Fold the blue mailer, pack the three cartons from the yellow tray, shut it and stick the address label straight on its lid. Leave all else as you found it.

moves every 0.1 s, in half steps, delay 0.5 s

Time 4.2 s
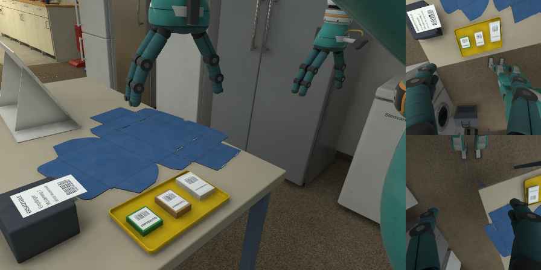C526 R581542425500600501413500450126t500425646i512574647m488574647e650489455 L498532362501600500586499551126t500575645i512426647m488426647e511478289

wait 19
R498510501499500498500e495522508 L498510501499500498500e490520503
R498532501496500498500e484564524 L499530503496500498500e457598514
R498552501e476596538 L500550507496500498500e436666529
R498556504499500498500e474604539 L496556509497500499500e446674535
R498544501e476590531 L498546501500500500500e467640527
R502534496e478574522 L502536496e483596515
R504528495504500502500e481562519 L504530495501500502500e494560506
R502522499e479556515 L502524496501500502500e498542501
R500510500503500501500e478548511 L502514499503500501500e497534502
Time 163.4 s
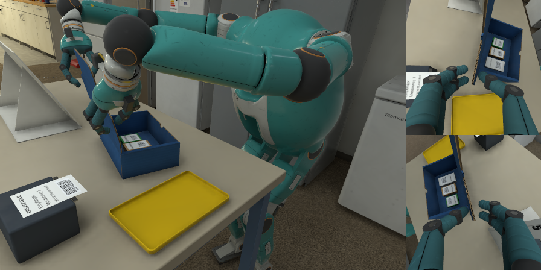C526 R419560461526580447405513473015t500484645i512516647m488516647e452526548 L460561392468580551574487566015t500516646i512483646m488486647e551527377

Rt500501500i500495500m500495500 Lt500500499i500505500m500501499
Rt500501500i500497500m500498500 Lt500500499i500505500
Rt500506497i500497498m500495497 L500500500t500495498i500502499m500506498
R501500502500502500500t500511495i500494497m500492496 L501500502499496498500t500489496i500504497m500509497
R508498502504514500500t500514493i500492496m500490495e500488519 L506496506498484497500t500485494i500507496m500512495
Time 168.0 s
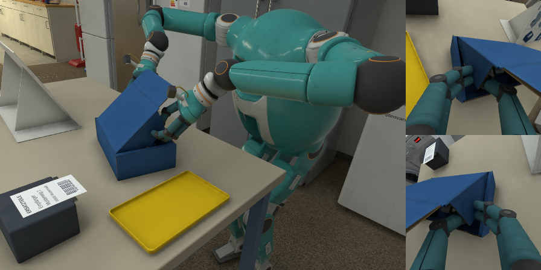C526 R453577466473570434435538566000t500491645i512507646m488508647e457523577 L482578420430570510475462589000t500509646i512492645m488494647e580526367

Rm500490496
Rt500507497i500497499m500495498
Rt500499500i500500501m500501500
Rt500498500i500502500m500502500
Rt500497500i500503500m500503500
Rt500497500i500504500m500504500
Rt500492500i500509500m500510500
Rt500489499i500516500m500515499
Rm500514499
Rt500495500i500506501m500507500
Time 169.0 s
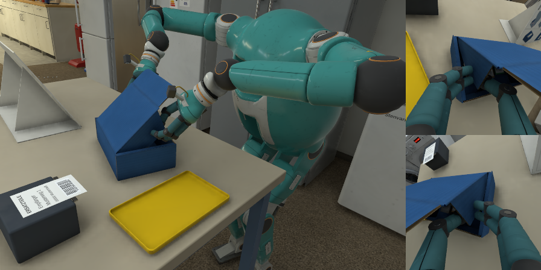C526 R454577466473570434435537566004t500488646i512509646m488510647e457523577 L482578420430571510475462589000t500509646i512492645m488494647e580526367

Rm500500501
Lt500485492i500508498
Ri500499500
R505494504499498498500
R511482510501496497500
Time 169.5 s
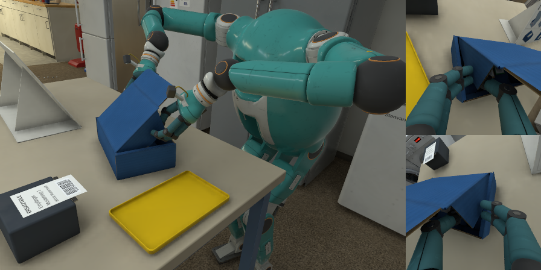C526 R454577466473570434435538566030t500477645i512524646m488525646e457523577 L482578420430571511475462589000t500509646i512492645m488493647e580526367

R516468516
R524460521
R510458540511514491500
R486460569525534476500
R474464577531544463500
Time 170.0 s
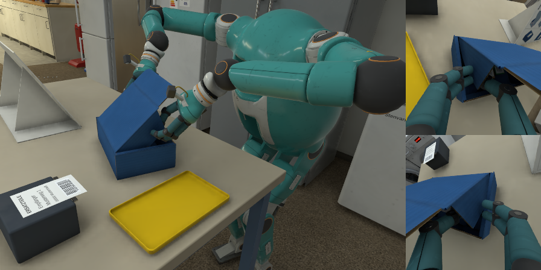C526 R455575467475570434435538565030t500476646i512523647m488523647e458522579 L482578420430571511475462589000t500509646i512492646m488493647e580526367

R475468567527544456500
R479474543516542449500 L499504498502502499500
R485478518504542444500e504490502
R489480504495542442500e502494499
R489484502494542443500
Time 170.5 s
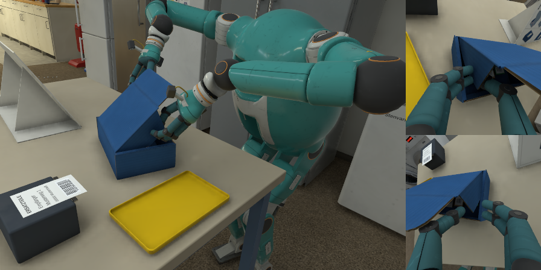C526 R455566479475581447451537579030t500476646i512523647m488523647e462512585 L482578420430571511476462589000t500509646i512493646m488493647e580526367

R489484502494542443500
R489484502493542441500
R492486502489538443500
R497486499485534448500
R507488491475526462500 Lt500484492i500506498
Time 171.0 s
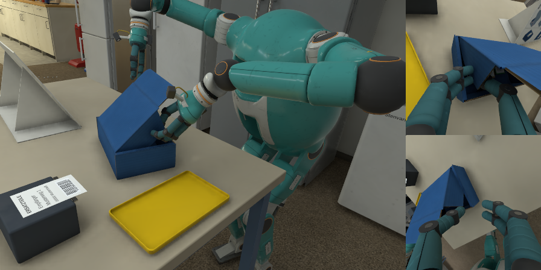C526 R452559487502590457507542590030t500476646i512523647m488523647e463509586 L482579420430571511476462589000t500510646i512493646m488493647e580526367

R516490484461516474500
R528490476448506487500
R536490471436498499500
R539492467430496507500
R539494465429496510500
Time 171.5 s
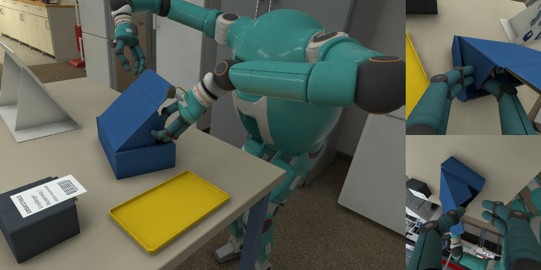C526 R451554487529576442557535574030t500476646i512523647m488523647e465513590 L482579420430571511476462589000t500510646i512493646m488493647e580526367

R528496474447498509500
R512498488474500504500
hold
R500500500
hold
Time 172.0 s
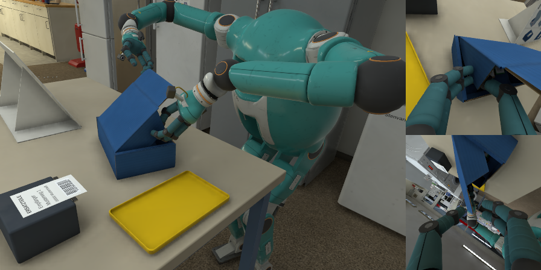C526 R460551478532527409560569541030t500476646i512523647m488523647e469522599 L482579420430571511476462589000t500510646i512493646m488493647e580526367

hold
R511506479500504500500t500505500i500495500m500494500
R522510459500506500500
R522510454t500505500i500495500m500494500
R512508462t500505500i500495500m500494500
R505504478t500505500i500495500m500494500
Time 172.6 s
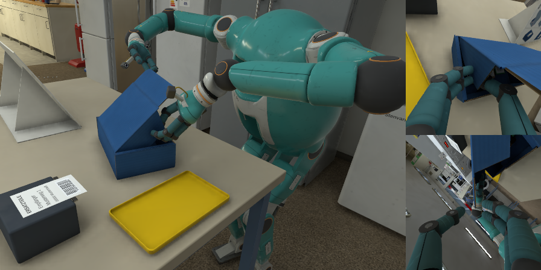C526 R462550476531517406559574533029t500476646i512523647m488523647e470527600 L482579420430571511476462589000t500509646i512493646m488493647e580526367

Rt500505500i500495500m500494500
Rt500505500i500495500m500494499
Rt500505500i500495500m500494499
Rt500505500i500495500m500494500
Rt500505500i500495500m500499500
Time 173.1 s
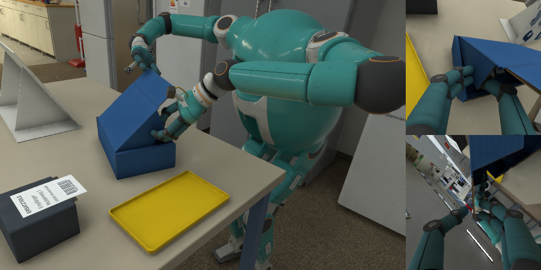C526 R466552467529517406559574532014t500484646i512516647m488515647e465531594 L482579420430571511476462589000t500510646i512493646m488493647e580526367

Rt500505500i500495500
Rt500501499i500499499m500497499
Rt500506496i500495497m500492497
Rt500512493i500490495m500487495
Rt500516492i500488495m500486494 L498502501
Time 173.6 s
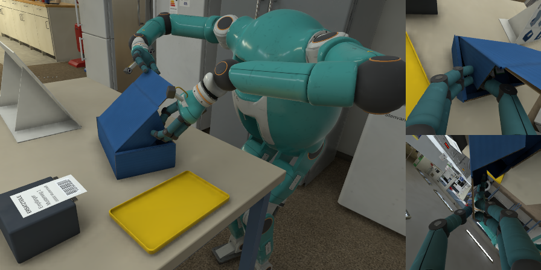C526 R466552467529517406559574532001t500492646i512509647m488509647e465531594 L482579420430571511476462589000t500510646i512493646m488493647e580526367

R500500500 Lt500487494i500504499m500508497
Lt500496498i500501500m500503499
Ri500489495 Lt500501500i500499500m500499500
Lt500502500i500498500m500498500
Lt500503500i500497500m500497500
Lt500504500i500496500m500496500
Lt500511499i500486500m500486499
Lt500517499i500479500m500476498
Lt500523499i500474500m500469497
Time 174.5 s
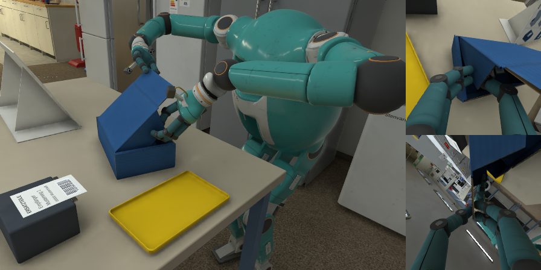C526 R466552467529517406559574532000t500493645i512508646m488507647e465531594 L482579420430571511476462589002t500511646i512492646m488492647e580526367

Lt500526500i500473501m500469498
Lt500522500i500478500m500479500
Li500487500m500490501
hold
Lm500500501
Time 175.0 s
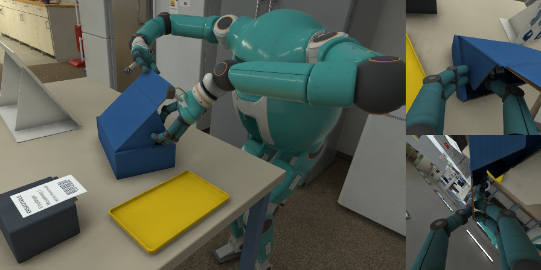C526 R466552467529517406559574532000t500493645i512507646m488507647e465531594 L482579420430571512476462589042t500529646i512471646m488469646e580526367

hold
hold
L502498499
L511486503
L523470507
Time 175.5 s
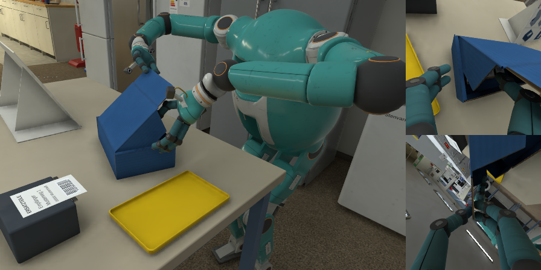C526 R466552467529517406559574532000t500493645i512507646m488507647e465531594 L482579420430571512476462589084t500551646i512450646m488449647e580526367

L531460509
L536456502
L543460463501504497500
L544468422501508495500
L510478415505514492500
L463486427505520490500
L422496440506524487500e436514494
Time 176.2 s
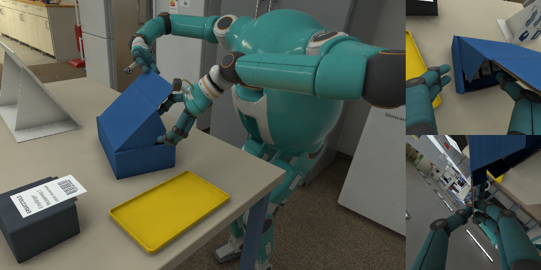C526 R466552467529517406559574532000t500493645i512507646m488507647e465531594 L487572421430571512476462589084t500551646i512450646m488450647e586520367

L402500454508526486500e400526497
L400504481509526488500e386530505
L406506510505522490500e385530515
L415508544503516493500e395520523
L423510574501510495500e404514530
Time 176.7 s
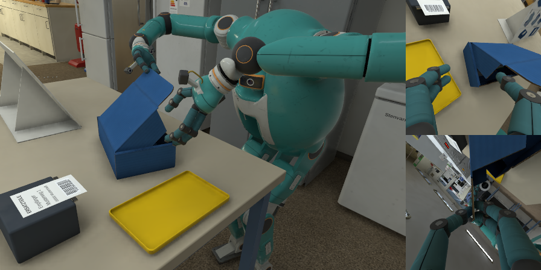C526 R466552467529517406559574532000t500493645i512507646m488507647e465531594 L488565403437575522484460590084t500551646i512450646m488450647e592515367

L427510588502508496500e409512536
L429514592502508496500
L429512592502508496500
L429514592502508496500
L435516586502508496500
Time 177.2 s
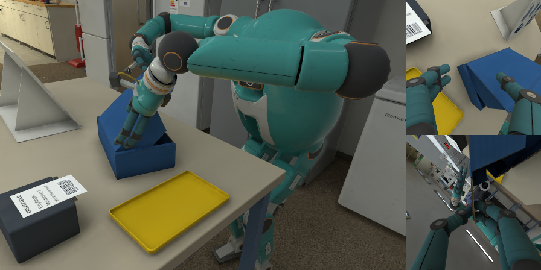C526 R466552467529517406559574532000t500493645i512507646m488507647e465531594 L462566406451578539499455589084t500551646i512450646m488450647e562522372

L443522576501508497500
L468538547
L492548521
L502534503
hold
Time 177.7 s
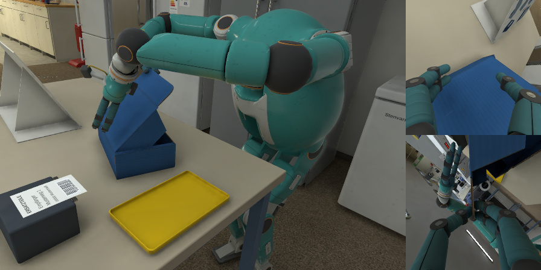C526 R466552467529517406559574532000t500492645i512507646m488507647e465531594 L442571434459579545505453588084t500551646i512450646m488450647e537526387

hold
L504506502
L508512505502502499500
L510516505
R500502500498500504500 L510514505
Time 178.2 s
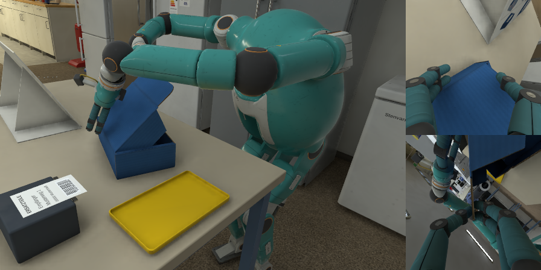C526 R466552467529517406559574532000t500492645i512507646m488507647e465531594 L438579441460579546506453588084t500551646i512450646m488450647e532530392

R501506502489500521500 L507510503
R504510502480500537500e509532511 L501504502498500501500
R504512502476500545500e512544512
R504512502474502546500e514556512 Lm500501500
R503516501474502546500e517564513
